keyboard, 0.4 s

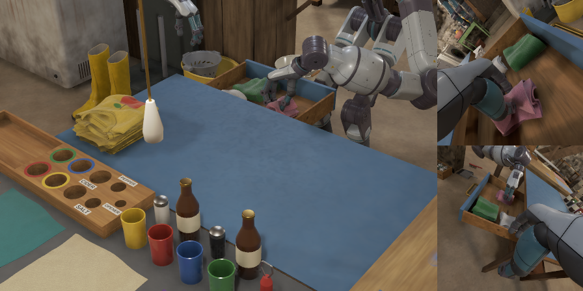R -137 919 2134, 0 100 0, 63 0 -78, 79, tips 21 8 153, 30 107 155, 6 107 155. L 175 1067 1863, -13 98 -14, 78 1 -63, 12, tips 21 -45 152, 30 -77 154, 6 -77 154. Base. Camera 1805, -2 55 84, 100 3 0

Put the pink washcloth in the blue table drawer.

L> f5 s1 x12
